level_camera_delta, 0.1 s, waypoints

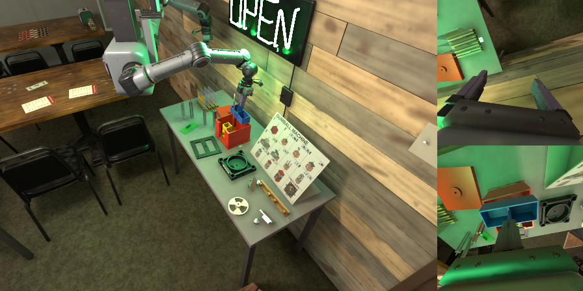R 135 871 1253, -17 98 -8, 44 0 -90, 3. L -89 801 1840, 0 100 0, -5 0 100, 94. Base. Camera 1854, 0 70 72, 100 0 0

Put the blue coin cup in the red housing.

R498512502500494500497 L500500500 B500500500
